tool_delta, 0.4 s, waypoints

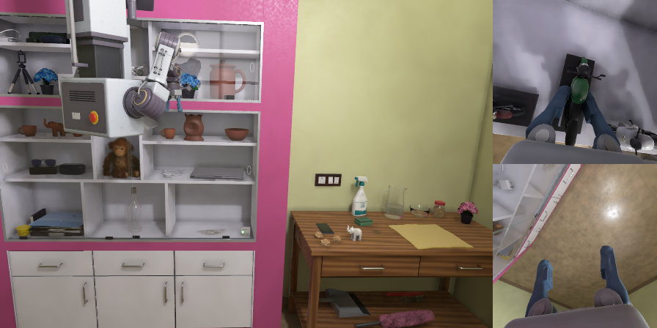R -345 87 1633, 0 100 0, 84 0 -54, 72. L -742 -111 1978, -2 82 58, 100 0 4, 15. Base. Camera 790, 1 21 98, 100 -3 0

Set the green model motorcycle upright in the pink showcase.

L492500510500500500485
